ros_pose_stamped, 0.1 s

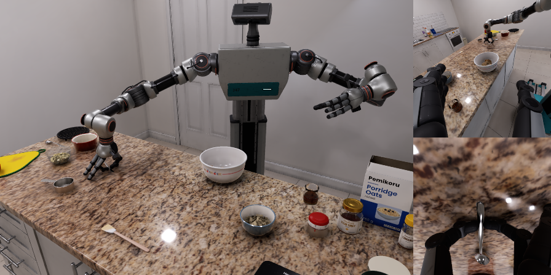R 473 -683 1, -11 -11 -99, 71 -70 0, 6, tips 0 -15 129, 23 103 129, 0 9 131, -23 101 131. L 540 227 298, 6 -94 -33, -97 2 -25, 126, tips 0 76 145, 23 -74 147, 0 -74 147, -23 -74 147. Base. Camera 1703 -167 692, -92 -5 -40, -4 100 -3
right_pose: {position: {x: 0.4726, y: -0.6825, z: 0.0010}, orientation: {x: 0.920, y: 0.383, z: -0.073, w: 0.031}}
right_gripper: {position: 0.0063}
right_thumb: {thumb_x: 0.0000, thumb_y: -0.0147, thumb_z: 0.1288}
right_index: {index_x: 0.0230, index_y: 0.1032, index_z: 0.1285}
right_middle: {middle_x: 0.0000, middle_y: 0.0092, middle_z: 0.1309}
right_ring: {ring_x: -0.0230, ring_y: 0.1007, ring_z: 0.1309}
left_pose: {position: {x: 0.5400, y: 0.2274, z: 0.2984}, orientation: {x: 0.517, y: -0.630, z: 0.472, w: 0.336}}
left_gripper: {position: 0.1261}
left_thumb: {thumb_x: 0.0000, thumb_y: 0.0758, thumb_z: 0.1449}
left_index: {index_x: 0.0230, index_y: -0.0741, index_z: 0.1465}
left_middle: {middle_x: 0.0000, middle_y: -0.0741, middle_z: 0.1465}
left_ring: {ring_x: -0.0230, ring_y: -0.0741, ring_z: 0.1465}
base: {forward: 0.0000, left: 0.0000, turn_left: 0.000}

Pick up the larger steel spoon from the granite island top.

right_pose: {position: {x: 0.4726, y: -0.6831, z: 0.0030}, orientation: {x: 0.919, y: 0.385, z: -0.073, w: 0.031}}
right_gripper: {position: 0.0000}
right_thumb: {thumb_x: 0.0000, thumb_y: -0.0122, thumb_z: 0.1268}
right_index: {index_x: 0.0230, index_y: 0.0973, index_z: 0.1335}
right_middle: {middle_x: 0.0000, middle_y: 0.0045, middle_z: 0.1280}
right_ring: {ring_x: -0.0230, ring_y: 0.0980, ring_z: 0.1331}
left_pose: {position: {x: 0.5404, y: 0.2269, z: 0.2983}, orientation: {x: 0.517, y: -0.630, z: 0.472, w: 0.336}}
base: {forward: 0.0001, left: 0.0001, turn_left: 0.000}
